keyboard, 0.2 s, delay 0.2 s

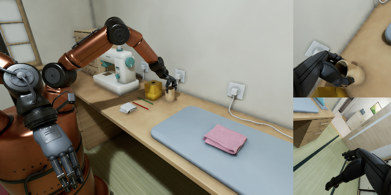R -193 312 278, 0 100 0, 68 0 -74, 81, tips 13 -10 103, 18 89 104, 3 90 105, -11 90 102. L 135 443 984, 0 100 -1, -79 0 -61, 54, tips 13 -8 104, 17 -76 107, 3 -72 105, -10 -71 102. Camera 523, -2 44 90, 100 5 0

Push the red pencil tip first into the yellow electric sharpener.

L> z27 thumb 0 22 -6 index 0 -26 -16 middle 0 -25 -8 ring 0 -21 -5
